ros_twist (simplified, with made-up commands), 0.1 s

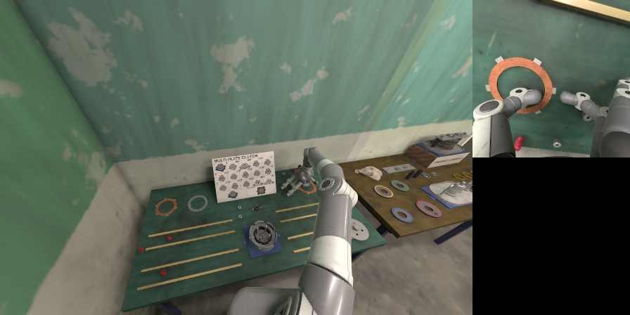R 771 -255 15, -1 0 -100, -38 93 0, 32, tips 0 -29 158, 30 122 159, 0 26 160, -30 125 157. Base. Camera 26 159 866, 78 2 -63, 3 -100 0

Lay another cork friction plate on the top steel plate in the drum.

twist: {linear: {x: 0.000, y: 0.001, z: -0.031}, angular: {x: 0.00, y: -0.03, z: 0.00}}
gripper: {position: 0.032}
thumb: {thumb_x: 0.000, thumb_y: 0.000, thumb_z: 0.000}
index: {index_x: 0.000, index_y: 0.000, index_z: 0.000}
middle: {middle_x: 0.000, middle_y: 0.000, middle_z: 0.000}
ring: {ring_x: 0.000, ring_y: 0.000, ring_z: 0.000}
cmd_vel: {linear: {x: 0.000, y: 0.000}, angular: {z: 0.00}}
